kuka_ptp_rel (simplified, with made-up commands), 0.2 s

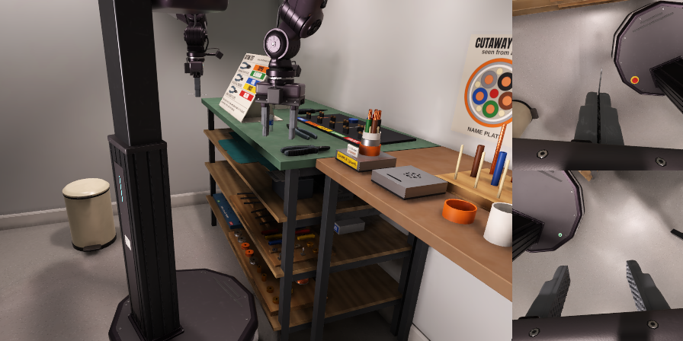R joints 34 97 -101 138 -30 -38 79, 140 -310 968, 0 0 -100, 49 -87 0, 58. L joints 6 80 -47 133 -64 -35 100, 230 280 983, 0 0 -100, -50 -87 0, 1. Torso joints 932. Base. Camera -422 -959 1187, 57 75 -35, 80 -60 2

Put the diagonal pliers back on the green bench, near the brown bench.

R: PTP_REL {A1 -0.04, A2 0.01, A3 -0.06, A4 0.09, A5 0.11, A6 -0.13, A7 -0.04}
L: PTP_REL {A1 -0.11, A2 0.20, A3 -0.03, A4 0.06, A5 0.28, A6 0.04, A7 -0.13}
L: GRIP(4.4)
SET_base({forward -0.9, left 2.1, turn_left -0.95})
